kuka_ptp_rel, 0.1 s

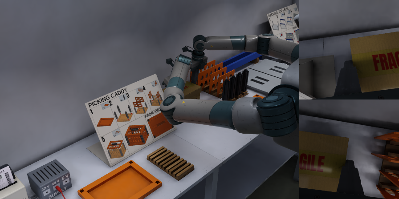R joints 80 36 -82 75 -103 85 43, 751 -287 105, 12 -2 -99, -7 -100 1, 0. L joints 69 2 -67 72 -139 89 56, 767 -68 105, 42 -3 -91, -7 -100 0, 0. Torso joints 759. Base. Camera -241 1135 985, 60 -63 -49, -74 -67 -3

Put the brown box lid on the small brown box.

R: PTP_REL {A1 0.10, A2 0.23, A3 0.06, A4 0.01, A5 0.09, A6 0.09, A7 -0.23}
L: PTP_REL {A1 0.08, A2 0.26, A3 0.09, A4 0.26, A5 0.14, A6 0.13, A7 -0.07}
L: GRIP(0.3)
